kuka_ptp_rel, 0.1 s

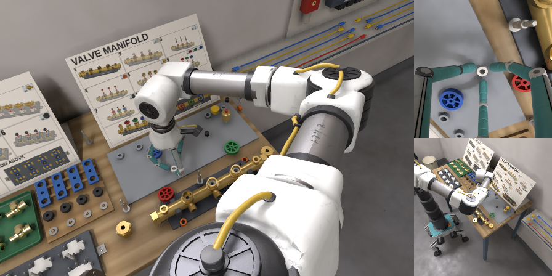R joints 63 57 -83 100 -108 77 95, 457 -245 29, 0 0 -100, -64 77 0, 27, tips 0 -20 200, 17 10 199, -17 10 199. Torso joints 510. Base. Camera 10 -193 769, 55 -20 -81, -38 -92 -3

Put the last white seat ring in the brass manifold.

PTP_REL {A1 0.22, A2 0.22, A3 0.16, A4 0.38, A5 0.19, A6 0.34, A7 0.07}
